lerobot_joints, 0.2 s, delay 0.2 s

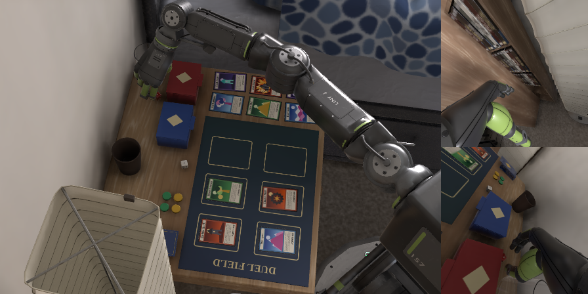R joints 63 92 -60 28 120 -82 -95, 256 -795 709, 2 -22 -98, 90 43 -8, 31, tips 15 24 125, 24 70 125, 6 70 126, -10 40 66, -21 39 60. L joints 94 -6 -57 60 43 -100 53, 585 -74 875, 0 0 -100, -100 0 0, 96, tips 15 12 123, 21 -106 124, 4 -106 125, -13 -107 122, -28 -104 102. Torso joints 138. Camera 696 18 1997, -32 -38 -87, -80 60 2
{"right_j1.pos": 63.4, "right_j2.pos": 91.9, "right_j3.pos": -59.9, "right_j4.pos": 28.2, "right_j5.pos": 120.2, "right_j6.pos": -81.9, "right_j7.pos": -95.3, "right_grip.pos": 32, "right_thumb_x.pos": 15.2, "right_thumb_y.pos": 24.2, "right_thumb_z.pos": 124.5, "right_index_x.pos": 23.7, "right_index_y.pos": 69.9, "right_index_z.pos": 125.3, "right_middle_x.pos": 6.4, "right_middle_y.pos": 69.9, "right_middle_z.pos": 125.6, "right_ring_x.pos": -9.9, "right_ring_y.pos": 40.3, "right_ring_z.pos": 66.0, "right_little_x.pos": -21.3, "right_little_y.pos": 39.2, "right_little_z.pos": 59.8, "left_j1.pos": 94.1, "left_j2.pos": -6.5, "left_j3.pos": -57.2, "left_j4.pos": 60.2, "left_j5.pos": 43.1, "left_j6.pos": -99.9, "left_j7.pos": 52.6, "left_grip.pos": 100, "left_thumb_x.pos": 15.0, "left_thumb_y.pos": 12.0, "left_thumb_z.pos": 123.1, "left_index_x.pos": 21.1, "left_index_y.pos": -105.6, "left_index_z.pos": 124.2, "left_middle_x.pos": 4.0, "left_middle_y.pos": -106.2, "left_middle_z.pos": 125.3, "left_ring_x.pos": -12.6, "left_ring_y.pos": -106.9, "left_ring_z.pos": 121.5, "left_little_x.pos": -28.2, "left_little_y.pos": -104.3, "left_little_z.pos": 102.2, "t1.pos": 138.2}

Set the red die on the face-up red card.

{"right_j1.pos": 57.7, "right_j2.pos": 92.3, "right_j3.pos": -69.0, "right_j4.pos": 28.0, "right_j5.pos": 135.8, "right_j6.pos": -76.9, "right_j7.pos": -99.9, "right_grip.pos": 32, "right_thumb_x.pos": 15.5, "right_thumb_y.pos": 24.0, "right_thumb_z.pos": 124.5, "right_index_x.pos": 23.7, "right_index_y.pos": 69.5, "right_index_z.pos": 125.6, "right_middle_x.pos": 6.4, "right_middle_y.pos": 70.5, "right_middle_z.pos": 125.5, "right_ring_x.pos": -10.0, "right_ring_y.pos": 40.5, "right_ring_z.pos": 65.9, "right_little_x.pos": -21.5, "right_little_y.pos": 39.2, "right_little_z.pos": 59.4, "left_j1.pos": 94.1, "left_j2.pos": -6.5, "left_j3.pos": -57.2, "left_j4.pos": 60.3, "left_j5.pos": 43.1, "left_j6.pos": -99.9, "left_j7.pos": 52.6, "left_grip.pos": 100, "left_thumb_x.pos": 15.0, "left_thumb_y.pos": 12.0, "left_thumb_z.pos": 123.1, "left_index_x.pos": 21.1, "left_index_y.pos": -105.6, "left_index_z.pos": 124.2, "left_middle_x.pos": 4.0, "left_middle_y.pos": -106.2, "left_middle_z.pos": 125.3, "left_ring_x.pos": -12.6, "left_ring_y.pos": -106.9, "left_ring_z.pos": 121.5, "left_little_x.pos": -28.2, "left_little_y.pos": -104.3, "left_little_z.pos": 102.2, "t1.pos": 138.2}
